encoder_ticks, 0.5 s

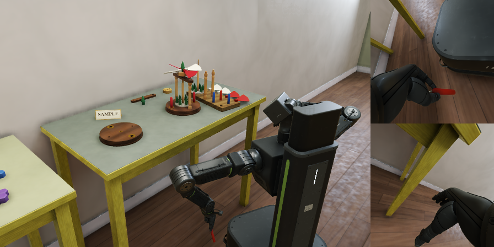R joints 163 75 -134 144 86 -81 71, 370 -251 680, 0 0 -100, 99 -10 0, 81, tips 13 -10 103, 18 89 104, 3 90 105, -11 90 102, -24 88 86. L joints 22 95 -96 134 15 -25 37, 143 321 297, -30 18 -94, -68 65 34, 3, tips 13 -27 104, 13 -50 105, 6 -37 56, -8 -34 50, -18 -34 45. Torso joints 272. Base. Camera -931 929 1521, 83 -35 -44, -39 -92 0
3901,2901,522,3685,3032,1129,2851,81,13,-10,103,18,89,104,3,90,105,-11,90,102,-24,88,86,2302,3133,955,3567,2214,1768,2471,3,13,-27,104,13,-50,105,6,-37,56,-8,-34,50,-18,-34,45,272,0,0,2048

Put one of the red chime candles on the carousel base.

3901,2901,522,3685,3032,1129,2851,81,13,-10,103,18,89,104,3,90,105,-11,90,102,-24,88,86,2314,3118,933,3567,2068,1747,2532,0,14,-33,103,14,-43,103,6,-37,57,-8,-34,51,-18,-34,45,272,0,0,2048
